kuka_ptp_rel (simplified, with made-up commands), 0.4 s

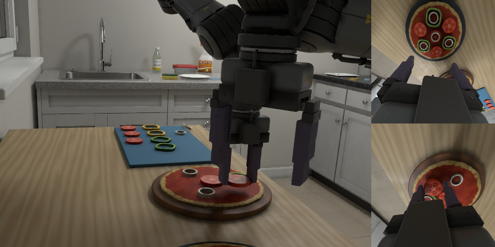R joints 56 2 -110 92 -70 -35 89, 242 37 916, 0 0 -100, 100 0 0, 49. L joints -13 16 -11 123 38 -111 18, 333 279 1034, 0 0 -100, 64 -77 0, 94. Torso joints 726. Base. Camera 543 667 1180, -28 -93 -23, -96 28 4

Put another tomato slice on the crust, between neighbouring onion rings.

R: PTP_REL {A1 -1.06, A2 -0.21, A3 -0.89, A4 -2.31, A5 2.29, A6 -0.23, A7 -2.40}
R: GRIP(48.8)
